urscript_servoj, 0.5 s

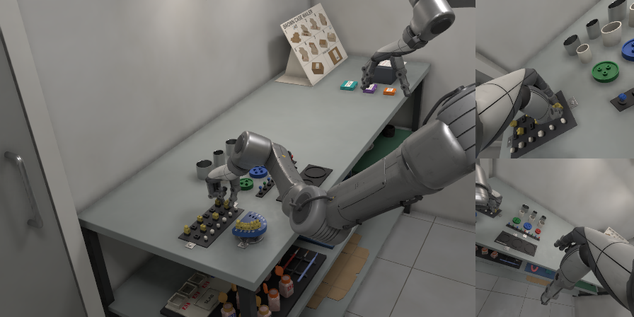R joints 57 77 -45 129 -119 80 -115, 515 -249 308, 0 0 -100, 100 0 0, 104, tips 9 -10 133, 25 112 135, 7 113 135, -11 113 131. L joints 43 10 -35 59 3 -65 55, 785 125 29, 0 0 -100, -98 -22 0, 2, tips 16 -37 135, 18 -64 136, 7 -47 78, -11 -44 69. Torso joints 860. Base. Camera -137 938 843, 64 -60 -48, -72 -69 -8
servoj([0.9868, 1.3499, -0.7811, 2.2510, -2.0687, 1.3952, -2.0107]) # right
rq_move(0) # right
set_thumb([0.009, -0.010, 0.133]) # right
set_index([0.025, 0.112, 0.135]) # right
set_middle([0.007, 0.113, 0.135]) # right
set_ring([-0.011, 0.113, 0.131]) # right
servoj([0.7456, 0.1683, -0.6109, 1.0377, 0.0496, -1.1400, 0.9564]) # left
rq_move(250) # left
set_thumb([0.016, -0.037, 0.135]) # left
set_index([0.018, -0.064, 0.136]) # left
set_middle([0.007, -0.047, 0.078]) # left
set_ring([-0.011, -0.044, 0.069]) # left
set_torso([0.860])
set_base([0.000, 0.000, 0.0000])

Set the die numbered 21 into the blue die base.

servoj([0.7459, 0.1770, -0.5946, 1.0967, 0.0511, -1.2003, 0.9477]) # left
rq_move(255) # left
set_thumb([0.017, -0.048, 0.132]) # left
set_index([0.018, -0.055, 0.133]) # left
set_middle([0.007, -0.047, 0.073]) # left
set_ring([-0.011, -0.043, 0.065]) # left
set_base([0.000, 0.000, 0.0001])
